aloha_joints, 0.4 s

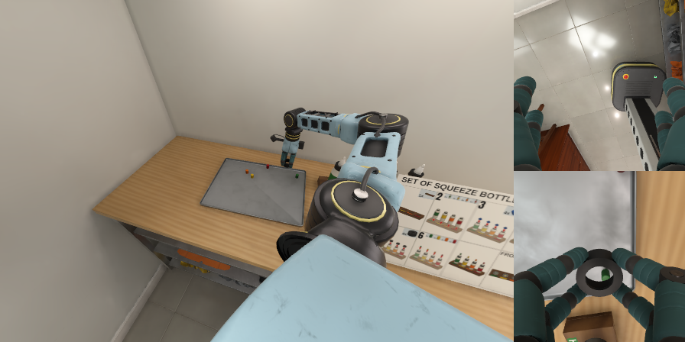R joints 88 97 -105 78 94 -73 54, 331 -640 99, 1 0 -100, 27 -96 1, 20, tips 20 -17 130, 19 19 131, -19 18 130, -19 -18 130. L joints 105 70 -94 103 -83 98 -57, 454 342 265, 0 0 -100, 0 -100 0, 112, tips 19 66 131, 19 -66 131, -19 -66 131, -19 66 131. Torso joints 783. Base. Head -54 44. Camera 100 -68 626, 42 -58 -70, -81 -58 0
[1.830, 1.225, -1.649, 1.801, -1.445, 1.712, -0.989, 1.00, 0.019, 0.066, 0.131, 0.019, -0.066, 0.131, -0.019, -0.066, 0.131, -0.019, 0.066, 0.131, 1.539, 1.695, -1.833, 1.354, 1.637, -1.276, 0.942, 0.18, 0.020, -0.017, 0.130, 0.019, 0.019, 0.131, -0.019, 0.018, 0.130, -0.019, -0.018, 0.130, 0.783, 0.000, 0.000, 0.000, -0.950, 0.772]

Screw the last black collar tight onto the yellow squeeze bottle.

[1.831, 1.224, -1.648, 1.800, -1.445, 1.713, -0.989, 1.00, 0.019, 0.066, 0.131, 0.019, -0.066, 0.131, -0.019, -0.066, 0.131, -0.019, 0.066, 0.131, 1.608, 1.861, -1.741, 1.376, 1.584, -1.437, 0.467, 0.05, 0.019, 0.001, 0.122, 0.019, -0.011, 0.115, -0.019, -0.011, 0.115, -0.019, 0.011, 0.115, 0.782, 0.000, 0.000, 0.000, -0.948, 0.772]
